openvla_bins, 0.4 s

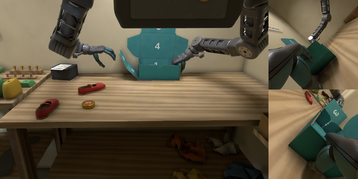R 261 -97 1261, -7 83 55, -100 -5 -5, 6, tips 16 36 123, 21 56 123, 4 58 123, -13 57 121. L -156 -166 1218, 59 67 46, -81 50 31, 68, tips 15 -5 124, 21 -88 126, 4 -88 125, -13 -89 122. Base. Camera 397, 0 -93 -37

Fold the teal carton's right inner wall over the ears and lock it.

128 128 128 128 128 128 0 128 128 128 128 128 128 128 128 128 128 128 128 129 139 133 128 135 120 179 128 128 128 128 128 128 128 128 128 128 128 128 128 128 128
